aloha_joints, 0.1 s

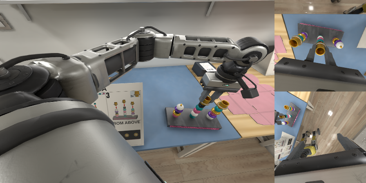R joints -9 137 38 86 -41 110 -154, 346 -312 523, 0 0 -100, 0 -100 0, 110. L joints 86 13 -85 77 -95 93 -79, 489 22 183, 0 0 -100, -61 80 0, 29. Torso joints 464. Base. Head 44 48. Camera 97 55 516, 48 47 -74, 70 -72 0
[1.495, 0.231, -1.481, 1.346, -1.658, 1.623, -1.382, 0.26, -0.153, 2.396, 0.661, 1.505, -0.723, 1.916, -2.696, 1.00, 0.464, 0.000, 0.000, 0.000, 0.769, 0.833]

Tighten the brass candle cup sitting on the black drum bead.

[1.503, 0.231, -1.493, 1.345, -1.647, 1.615, -1.835, 0.16, -0.153, 2.396, 0.661, 1.505, -0.723, 1.916, -2.696, 1.00, 0.464, 0.000, 0.000, 0.000, 0.767, 0.832]
